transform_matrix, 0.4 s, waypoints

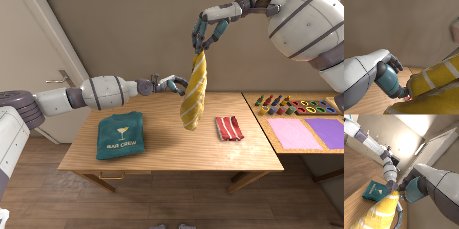R 635 -109 1344, -2 38 -93, -3 93 38, 0, tips 18 49 153, 31 63 155, 5 59 154. L 702 -82 1090, -18 -90 -41, -98 19 0, 64, tips 21 -16 153, 30 -100 154, 6 -101 155. Base. Head 0 49. Camera 105 -1 1546, 66 0 -75, 0 -100 0
right matrix: -0.999 -0.033 -0.017 0.635 -0.037 0.926 0.375 -0.109 0.003 0.376 -0.927 1.344; gripper: 0.000; thumb: 0.018 0.049 0.153; index: 0.031 0.063 0.155; middle: 0.005 0.059 0.154
left matrix: -0.077 -0.981 -0.177 0.702 -0.401 0.193 -0.896 -0.082 0.913 0.001 -0.408 1.090; gripper: 0.064; thumb: 0.021 -0.016 0.153; index: 0.030 -0.100 0.154; middle: 0.006 -0.101 0.155
base: 0.000 0.000 0.000
head: 0.001 0.848

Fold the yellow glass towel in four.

right matrix: -0.999 -0.033 -0.016 0.635 -0.037 0.926 0.375 -0.108 0.002 0.376 -0.927 1.346; thumb: 0.025 0.080 0.140; index: 0.028 0.041 0.146; middle: 0.007 0.051 0.149
left matrix: -0.144 -0.933 -0.330 0.701 -0.377 0.360 -0.853 -0.089 0.915 0.002 -0.404 1.093; index: 0.030 -0.101 0.154
